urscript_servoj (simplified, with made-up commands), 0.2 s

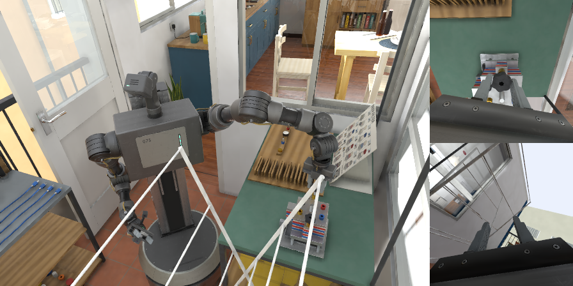R joints -33 -4 0 109 -21 47 116, 344 -174 785, 81 19 55, -31 -67 68, 50. L joints 127 5 120 85 59 40 124, 524 520 986, 0 0 -100, 82 57 0, 39. Torso joints 624. Base. Camera 1220 -90 1862, -77 23 -59, 33 94 -6
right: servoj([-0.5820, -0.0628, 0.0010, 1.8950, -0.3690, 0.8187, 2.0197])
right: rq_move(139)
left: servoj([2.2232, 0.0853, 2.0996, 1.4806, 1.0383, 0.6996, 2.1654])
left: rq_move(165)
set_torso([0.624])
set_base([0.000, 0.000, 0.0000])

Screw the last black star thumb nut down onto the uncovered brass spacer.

left: servoj([2.2200, 0.0827, 2.1006, 1.4843, 1.0366, 0.6946, 2.1648])
left: rq_move(254)
set_base([0.000, 0.000, -0.0001])
